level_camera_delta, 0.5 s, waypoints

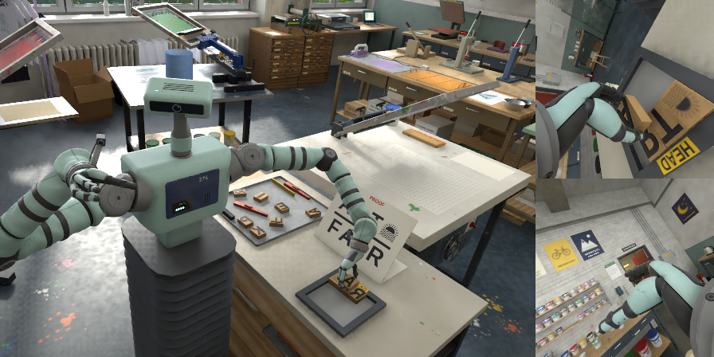R -240 406 638, 93 -3 -38, -36 -35 -86, 81, tips 13 -10 103, 18 89 104, 3 90 105. L 375 1007 1093, 22 96 -19, 75 -4 66, 55, tips 12 -7 105, 18 -74 106, 3 -74 105. Base. Camera 1083, 4 49 87, 100 -9 0

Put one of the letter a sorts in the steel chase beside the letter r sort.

R500500500500500500500 L555519451495502504485t501479498i500512500m500509499 B500500499
